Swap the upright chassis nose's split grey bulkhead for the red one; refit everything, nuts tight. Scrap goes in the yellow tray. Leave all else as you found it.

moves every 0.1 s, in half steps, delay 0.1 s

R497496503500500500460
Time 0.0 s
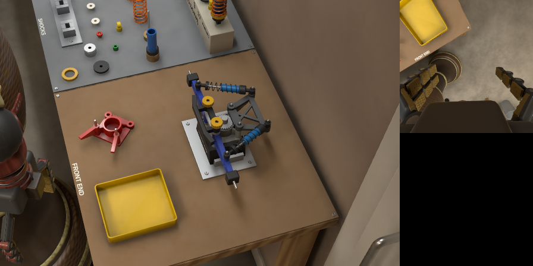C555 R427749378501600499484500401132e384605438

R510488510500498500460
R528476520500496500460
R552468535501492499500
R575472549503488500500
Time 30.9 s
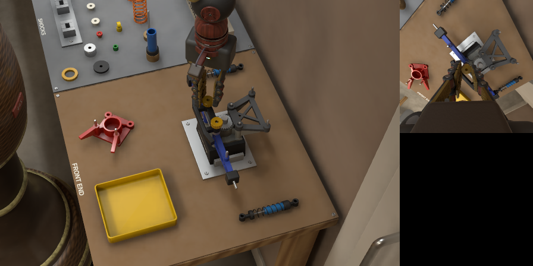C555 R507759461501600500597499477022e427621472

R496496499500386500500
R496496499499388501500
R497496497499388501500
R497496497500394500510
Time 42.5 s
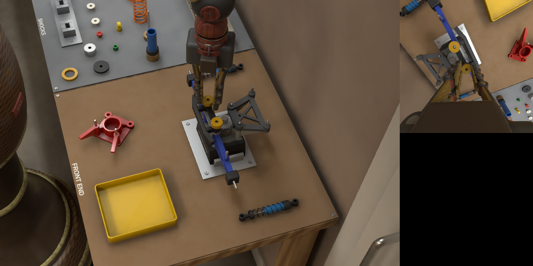C555 R507759461501600500400501502022e427621472

R496496499499388501500
R494496500499386501500
R494496500499386501500
R494496500500386503500
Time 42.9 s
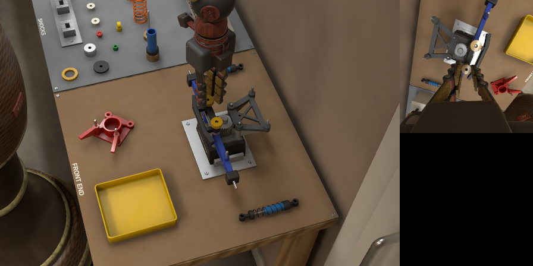C555 R507758461502600500432501427022e427621472

R494496500500386503500
R494496500499386501500
R494496500499386501500
R496496499499388501500
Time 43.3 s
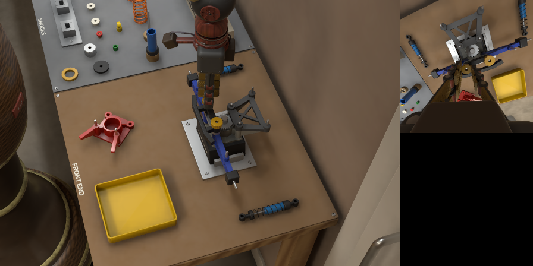C555 R507758461502600500509500400022e427621472

R496496499499388501500
R494496497499386501500
R494496497499386501500
R494496497499386501500
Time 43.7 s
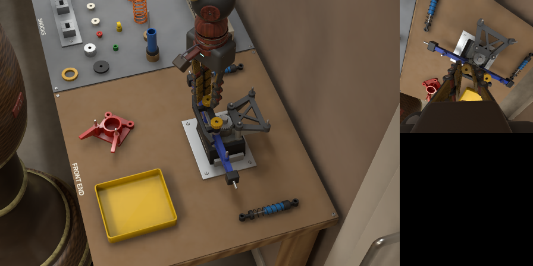C555 R507758461501600500580499440022e427621472

R496496499499386501500
R496496499499386501500
R496494499500388500500
R496494499500388500500
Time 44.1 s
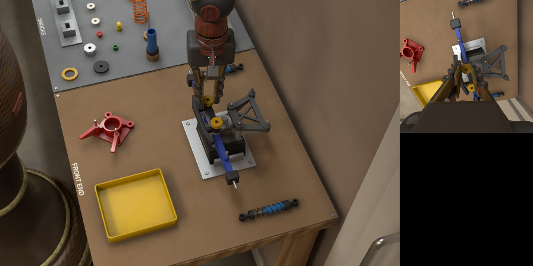C555 R507758461501600500598499519022e427621472

R497494497499386501500
R497494497499394501510
R497494497500434500509
R497496497500476500500
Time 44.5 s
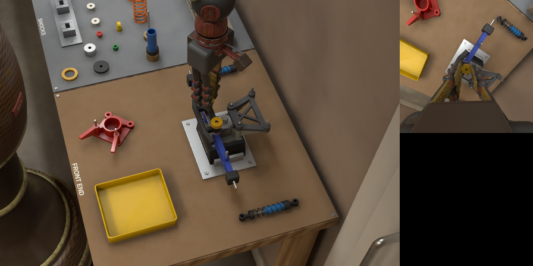C555 R507758461501600500557500582022e427621472

hold
R497496497500508500500
R497496497500546500500
R499496499500586500500
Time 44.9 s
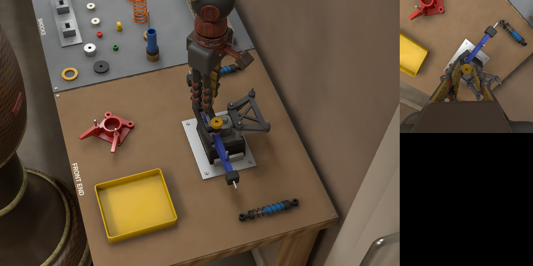C555 R507758461501600500558500581031e427621472

R497496500500606500500
R497496500500608500500
R497498500500608500500
R499498499500608500500
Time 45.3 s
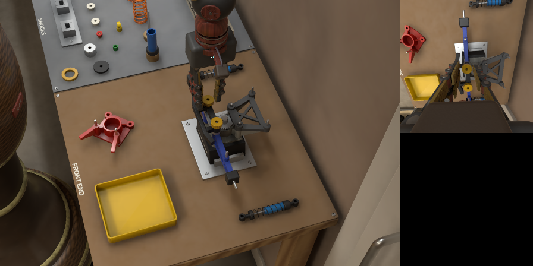C555 R507758461501600500598499518031e427621472

R497496497500608500500
R497496497499610499500
R497496497499610499500
R497496500501608499500
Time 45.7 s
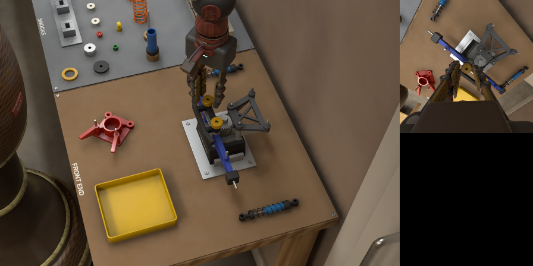C555 R507758461501600499581499442031e427621472

R499496499501608499500
R497498497500608500500
R497498497500608500500
R497496500500610500500
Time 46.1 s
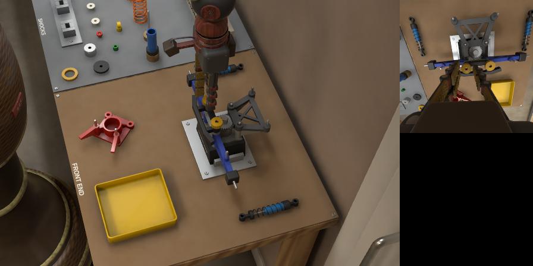C555 R507758461501600500515499401031e427621472

R497496500500610500500
R497496497501608499500
R497496497501608499500
R497496497500608500500
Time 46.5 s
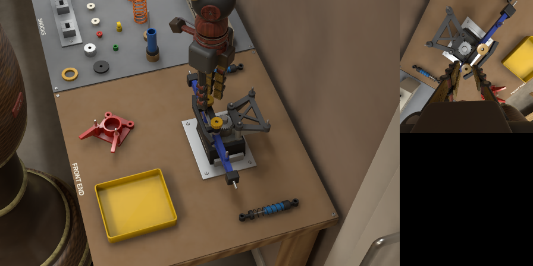C555 R507758461501600500439501421031e427621472

R497498500500608500500
R497498500500610500500
R497496500500610500500
R497496497499608499500
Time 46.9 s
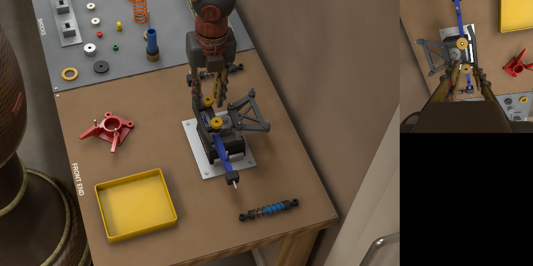C555 R507758461500600500401500490031e427621472

R497496497499608499500
R496496499501602499484
R499496499501564499500
R499498499500524500500
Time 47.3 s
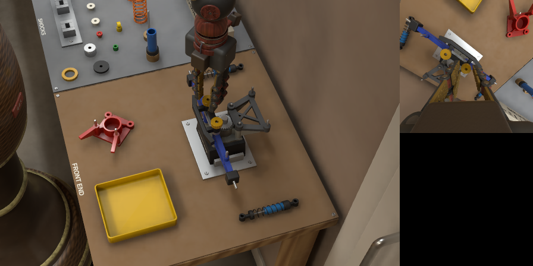C555 R507758461501600500420501560031e427621472

hold
hold
R496496499
hold
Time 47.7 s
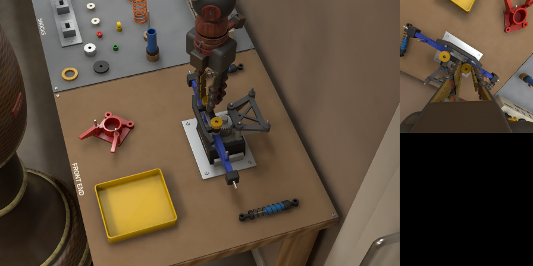C555 R507758461501600500423501563023e427621472

hold
R496496499500500500490
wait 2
R496496499500456500500
R496496499500412500500
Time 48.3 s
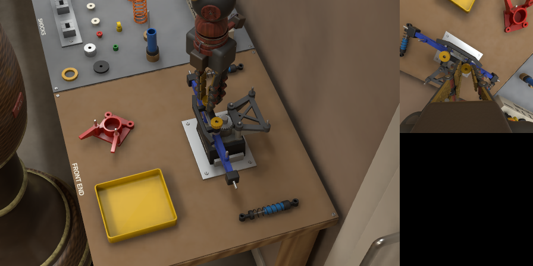C555 R507758461501600500423501563022e427621472

R496496499500394500500
R496496499500392500500
R496496499500390500500
R496496499500390500500
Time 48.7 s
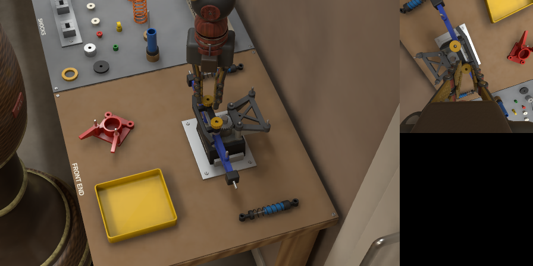C555 R507758461501600500400501498022e426621472

R496496499500392500500
R496496499500392500500
R496496499499392501500
R496496499499392501500
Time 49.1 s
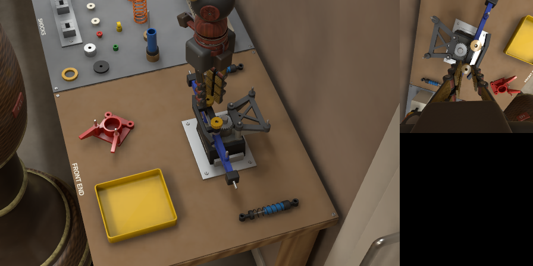C555 R507758461501600500432501427022e426621472

R496496499499390501500
R496496499499390501500
R496496499499392501500
R496496499499392501500
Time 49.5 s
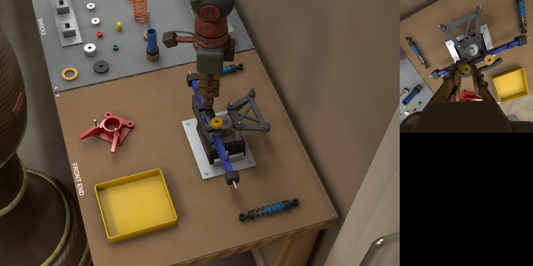C555 R507758461502600500505500400022e426621472

R496496499499392501500
R496496499499392501500
R496496499499390501500
R496496499499390501500
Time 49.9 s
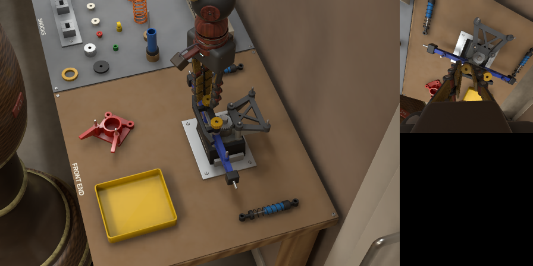C555 R507758461501600500575499433022e426621472

R496496499499392501500
R496496499500392500500
R496496499500392500500
R496496499500396500500
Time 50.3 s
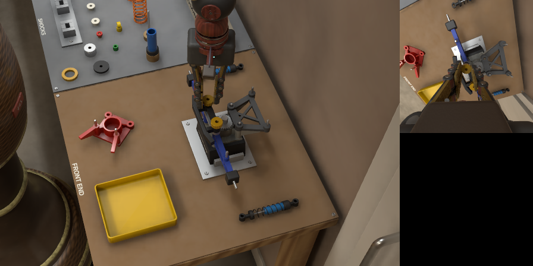C555 R507758461501600500600499508022e426621472

R496496499500422500500
R496494499500448500500
R496494499500462500500
R496494499500464500500
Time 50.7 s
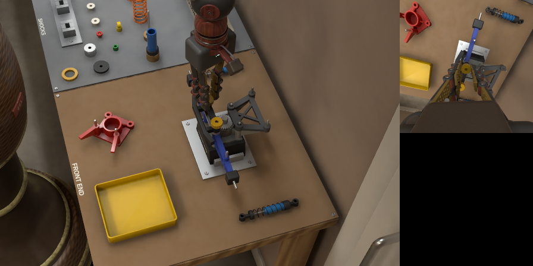C555 R507758461501600500579499562022e426620472

R497494497500464500500
R497494497500468503500
R499496499500480500500
hold
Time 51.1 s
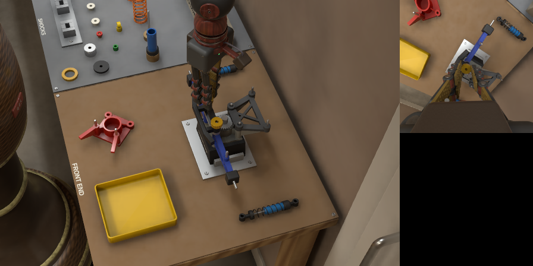C555 R507757461501600500560500580022e426620472

hold
R497494497500500500500
R497496497
R499494499
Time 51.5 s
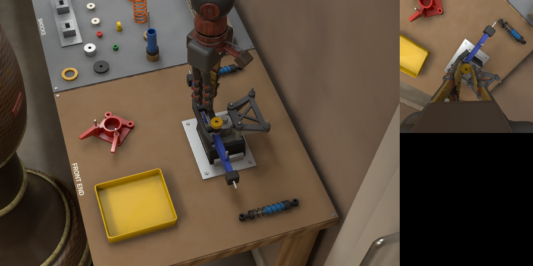C555 R507757461501600500557500582022e426620473

R494480500500506500500
R487466504500514500500
R470470516500534500500
R453486527500556500500
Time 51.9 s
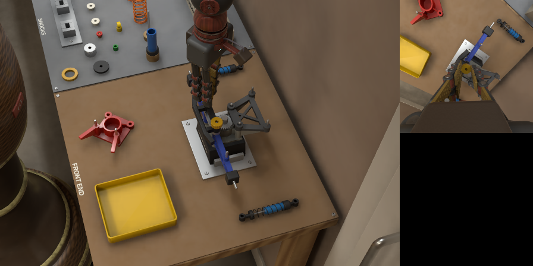C555 R506754462501600499561500579022e424618473

R446502531500570500500
R452512528501574501500
R458520523501576501500
R463522520500578500500
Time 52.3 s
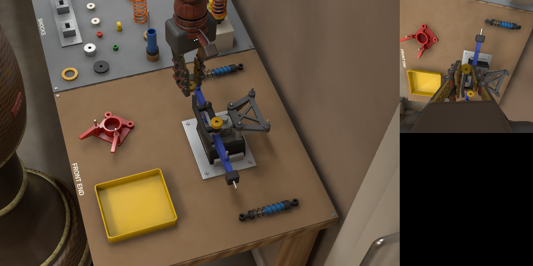C555 R496754468501600499590499543022e418614476

R466524517500578500500
R468524516501576499500
R472526514501576499500
R472530514500576500500
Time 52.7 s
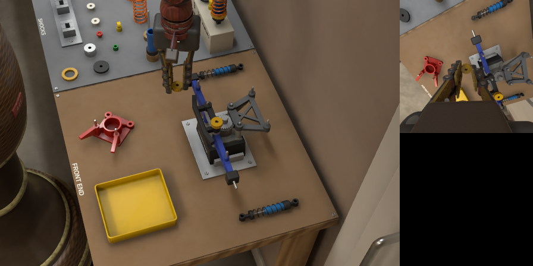C555 R490760472501600499599499487022e417614478

R476532513500576500500
R477534511500576500500
R476536510500576500500
R480538509501578499500
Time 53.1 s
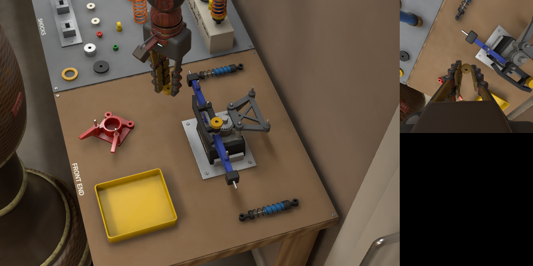C555 R485767475501600499577499436022e418616479

R482544507501578499500
R483548506501576499500
R487552504500570500500
R492552503500560500500
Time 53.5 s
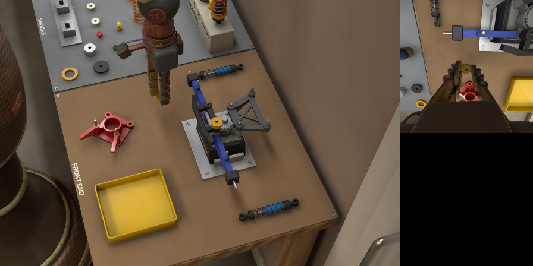C555 R481777477501600500530499404022e422621480

R493542501501542499500
R497524500500522497500
R496508499499510499500
R496500499500502500500
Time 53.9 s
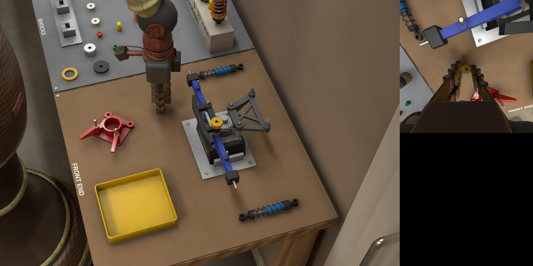C555 R480787478501600500498500400022e427627480

hold
hold
hold
R499500499
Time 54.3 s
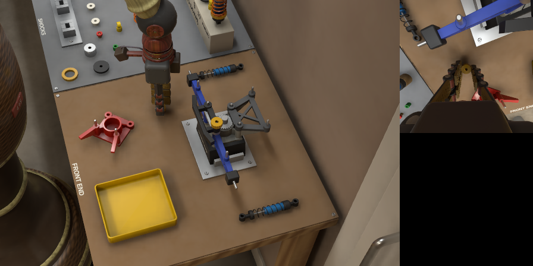C555 R480787478501600500497500400022e427627480

R499504499
R497506497
R497506497
R499504499
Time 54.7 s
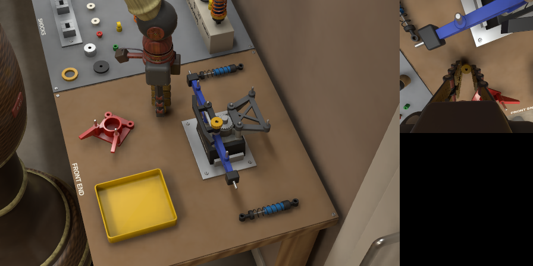C555 R480789478501600500497500400022e428628480

R499504499
hold
hold
R497498500500500500515
hold
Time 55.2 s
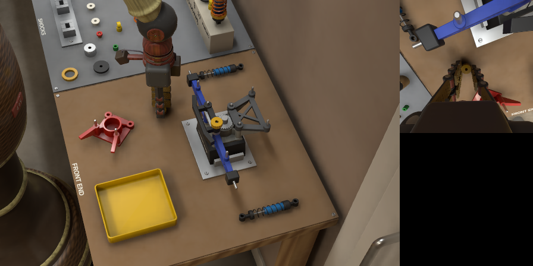C555 R480790478501600500497500400022e429629480

R499496499
hold
hold
hold
hold
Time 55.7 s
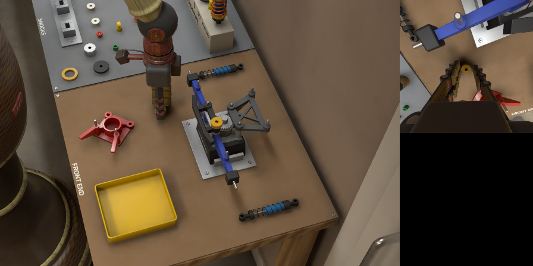C555 R480790478501600500497500400035e429629480

hold
R496474499500502500500
R497450497500508500500
R503424494501532499500
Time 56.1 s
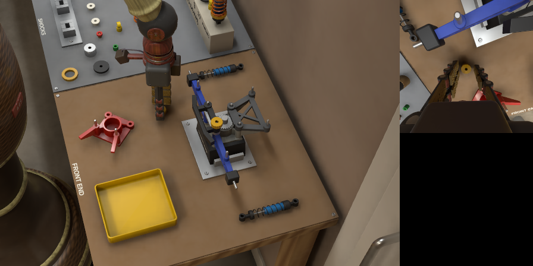C555 R480788478500600500496500400037e428628480

R504416490500556500500
R511418486500568500500
R514430483500574500500
R518440479500576500500
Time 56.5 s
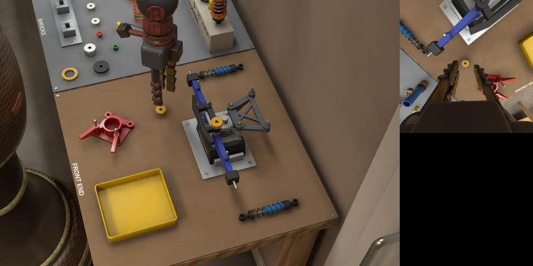C555 R482772476501600500463500407037e419618479

R521448476501574501500
R523454474501574501500
R524458473500574500500
R525462472500574500500
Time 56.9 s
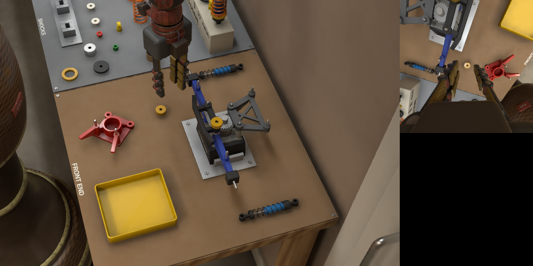C555 R486761472501600500419501441037e416614477

R528464469500574500500
R531470466500574500500
R532474465499574499500
R534478463499574499500
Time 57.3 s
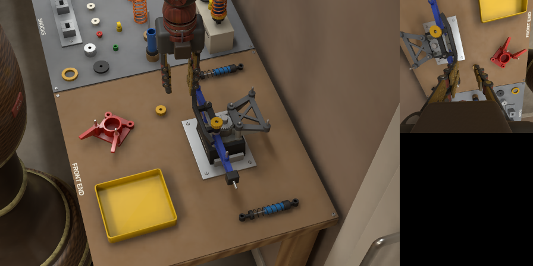C555 R493754465501600500400501492037e416613475

R535480462500574500500
R538484456500574500500
R544488453499572499500
R544500450499568499500
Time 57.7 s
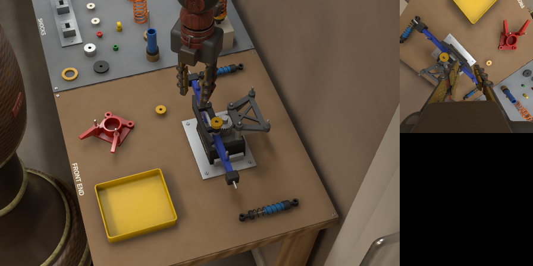C555 R501750457500600500411500546037e420615471

R545506452500558497500
R532514465501540499500
R518516479499524499500
R504510493499510499500
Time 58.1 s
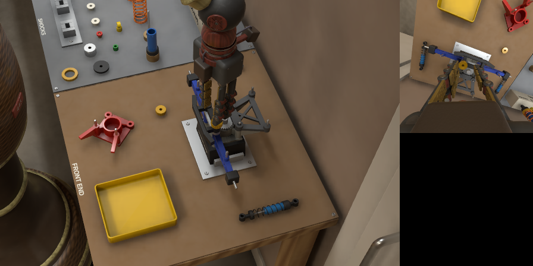C555 R510752448500600500438500578037e426621466

hold
hold
hold
hold
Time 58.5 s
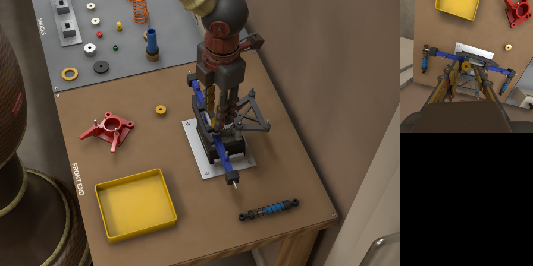C555 R511753447501600500441501581037e427622466

hold
hold
R497498500
hold
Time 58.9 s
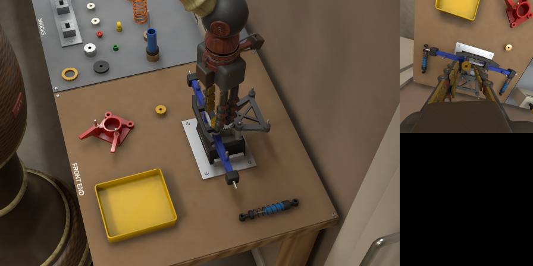C555 R511754447501600500441501581037e428622466

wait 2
R499508499500502500500
R499520499
R499524499
R499520499500500500478
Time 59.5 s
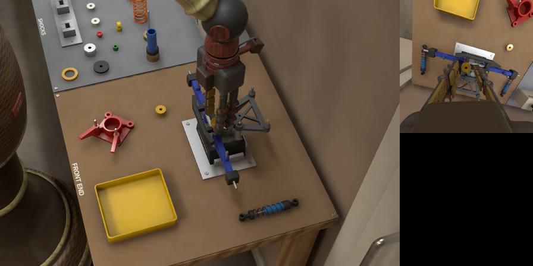C555 R511757447501600500442501581037e429624466

R496512499
hold
R497496500
hold
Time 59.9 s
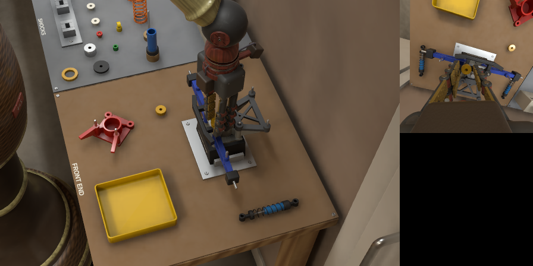C555 R511759447501600500442501581029e430625465

hold
hold
hold
hold
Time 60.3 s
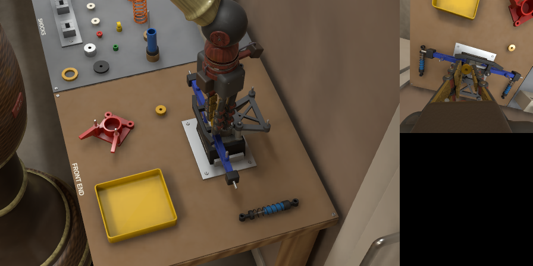C555 R511759447501600500442501581022e430625465

R499498499500454500490
R497498500500406500500
R497498500500388500500
R497498500500388500500
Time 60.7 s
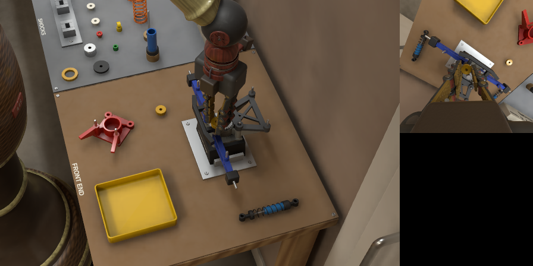C555 R511759447501600499413501549022e430625465

R497498500500386500500
R497498500501386501500
R497498500501386501500
R496498501500386500500
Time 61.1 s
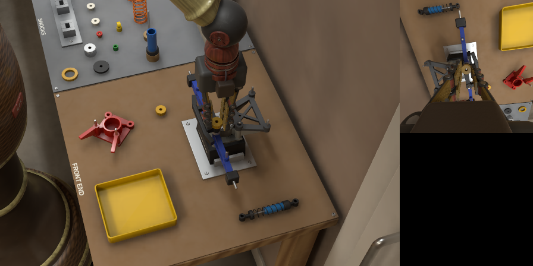C555 R512759447501600500405501469022e430625465

R496496501500388500500
R496496501500388500500
R494496500501386501500
R494496500500386500500
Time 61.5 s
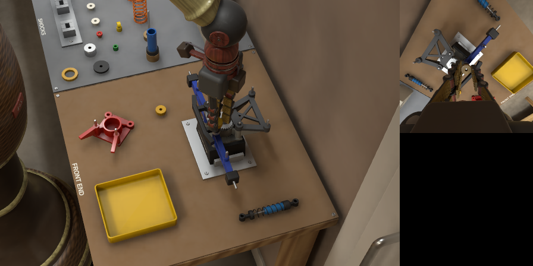C555 R512759447501600500460501409022e430625465

R494496500499386501500
R494496500499388501500
R494496500499388501500
R494496500499386501500
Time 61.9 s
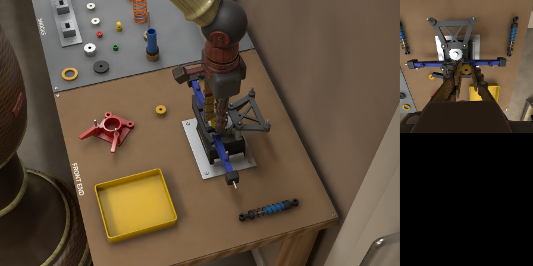C555 R512759447501600500541500409022e430625465

R496496499499386501500
R494496497499386501500
R494496497500386500500
R494496497500388500500
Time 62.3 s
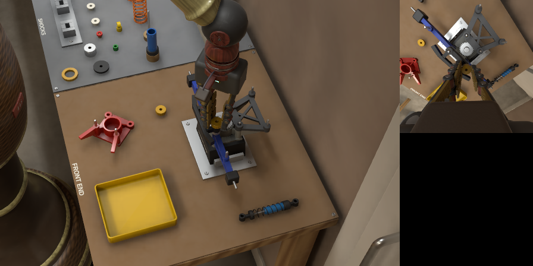C555 R512759447501600500595499470022e430625465

R494496497500388500500
R496496499500386500500
R497496497500386500500
R497496497499394499510
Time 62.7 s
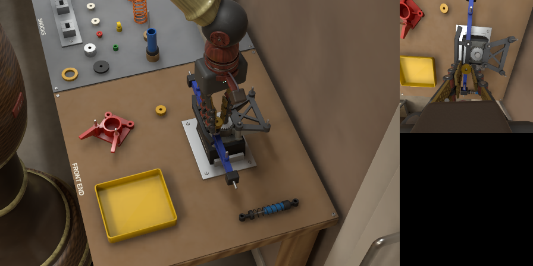C555 R512759447501600500586499550022e430625465

R497496497499434499509
R497496497500476500500
hold
R499498499500510500500
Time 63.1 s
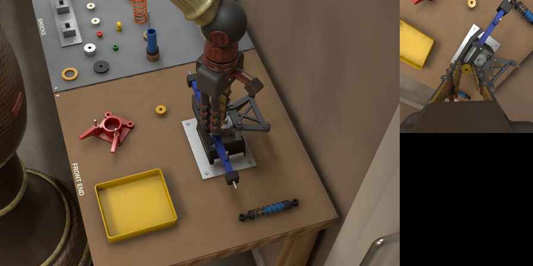C555 R511759447501600500560499580031e430625465

R499498499500548500500
R497496500500588500500
R497496500500608500500
R497496500500612500500
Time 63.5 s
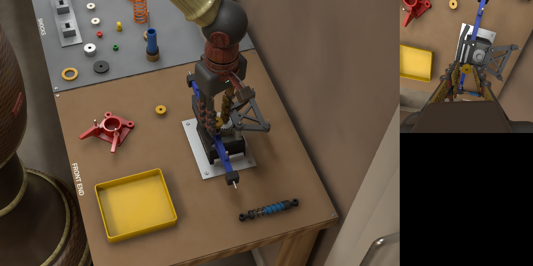C555 R511759447501600500588499547031e430625465

R499496499500614500500
R499496499500614500500
R497496500500614500500
R497498500500612500500
